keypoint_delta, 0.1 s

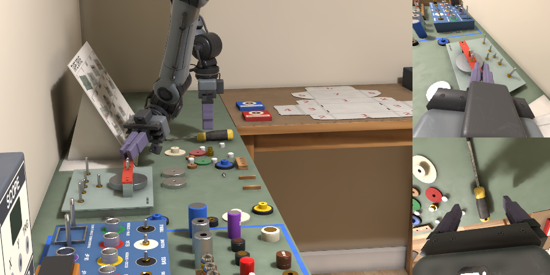R -4 466 1829, 0 100 0, -1 0 100, 94. L -186 448 1475, -38 34 -86, -91 5 42, 8. Base. Camera 526, 0 27 96, 100 2 0

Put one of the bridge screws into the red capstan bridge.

R501524500500500540501500460 L503492507489502505509500495
